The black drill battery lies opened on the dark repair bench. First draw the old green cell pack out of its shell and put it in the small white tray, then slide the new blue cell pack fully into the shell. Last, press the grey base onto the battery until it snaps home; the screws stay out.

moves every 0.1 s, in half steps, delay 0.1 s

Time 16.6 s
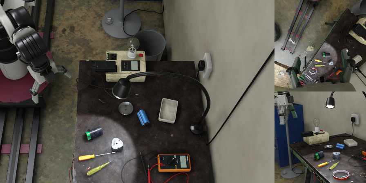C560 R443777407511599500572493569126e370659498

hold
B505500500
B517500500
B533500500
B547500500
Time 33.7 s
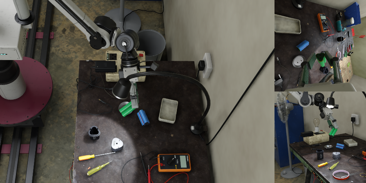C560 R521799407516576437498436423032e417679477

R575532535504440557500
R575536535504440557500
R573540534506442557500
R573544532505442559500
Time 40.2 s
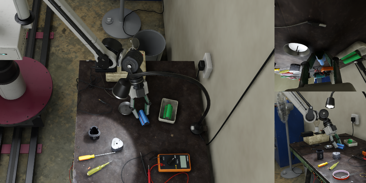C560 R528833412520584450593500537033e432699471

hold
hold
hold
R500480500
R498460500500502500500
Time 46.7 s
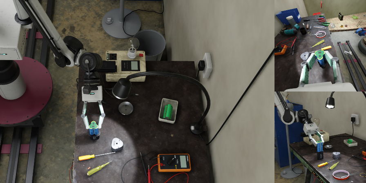C560 R480811387507554416400501492032e417683467

R500514498
hold
hold
R500504498
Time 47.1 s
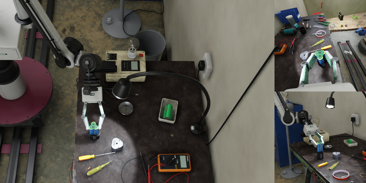C560 R480813387507554416400501492032e418684466

hold
hold
R500510498
R500518498
R500524498
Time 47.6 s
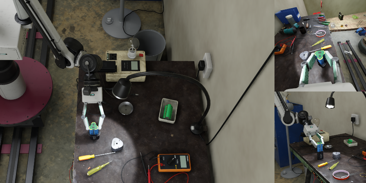C560 R480814387507554416400501492032e418684466

R500526498
R500526498
R500526498
R500520498
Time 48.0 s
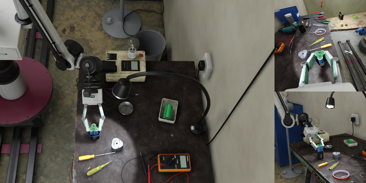C560 R480817386507554416400501492032e420687465

hold
hold
hold
hold
R500500500
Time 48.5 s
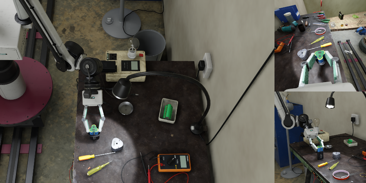C560 R480819386507554416400501492032e421689464

hold
hold
hold
R500500500500500500510
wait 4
